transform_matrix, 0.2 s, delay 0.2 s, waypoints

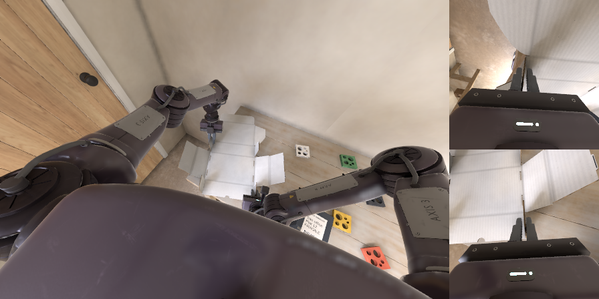R 326 -42 830, 66 14 -74, 20 -98 0, 8. L 525 244 815, -34 -8 -94, 21 -98 0, 10. Base. Camera 120 24 1499, 48 17 -86, 34 -94 0
right matrix: 0.727 0.201 0.656 0.326 0.149 -0.980 0.135 -0.042 0.670 -0.001 -0.742 0.830; gripper: 0.008
left matrix: 0.918 0.207 -0.337 0.525 0.193 -0.978 -0.076 0.244 -0.345 0.004 -0.938 0.815; gripper: 0.010
base: 0.000 0.000 0.000

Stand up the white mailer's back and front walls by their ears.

right matrix: 0.780 0.211 0.589 0.329 0.169 -0.978 0.126 -0.041 0.602 0.001 -0.798 0.832; gripper: 0.000
left matrix: 0.929 0.206 -0.307 0.521 0.195 -0.979 -0.065 0.245 -0.314 0.001 -0.950 0.815; gripper: 0.000
base: 0.000 0.000 0.001
